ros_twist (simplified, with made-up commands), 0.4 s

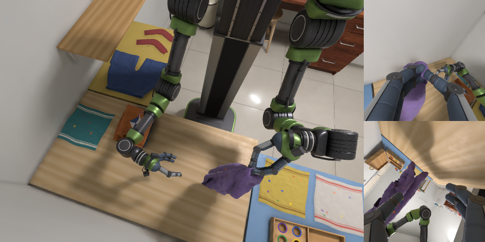R 587 -116 216, -21 84 -49, -65 -50 -58, 86, tips 0 -52 146, 12 51 147, -12 50 147. L 564 137 509, 68 -60 -43, -58 -79 19, 0, tips 0 6 146, 12 -7 147, -12 -5 147. Base. Camera 727 -52 1081, -39 -11 -91, -30 95 1

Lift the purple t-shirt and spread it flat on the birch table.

right_twist: {linear: {x: 0.004, y: 0.021, z: 0.004}, angular: {x: 0.11, y: 0.61, z: -0.09}}
right_gripper: {position: 0.086}
right_thumb: {thumb_x: 0.000, thumb_y: 0.000, thumb_z: 0.000}
right_index: {index_x: 0.000, index_y: 0.000, index_z: 0.000}
right_middle: {middle_x: 0.000, middle_y: 0.000, middle_z: 0.000}
left_twist: {linear: {x: -0.005, y: 0.015, z: 0.001}, angular: {x: 0.00, y: 0.01, z: -0.17}}
left_gripper: {position: 0.000}
left_thumb: {thumb_x: 0.000, thumb_y: 0.000, thumb_z: 0.000}
left_index: {index_x: 0.000, index_y: 0.000, index_z: 0.000}
left_middle: {middle_x: 0.000, middle_y: 0.000, middle_z: 0.000}
cmd_vel: {linear: {x: 0.000, y: 0.000}, angular: {z: 0.000}}
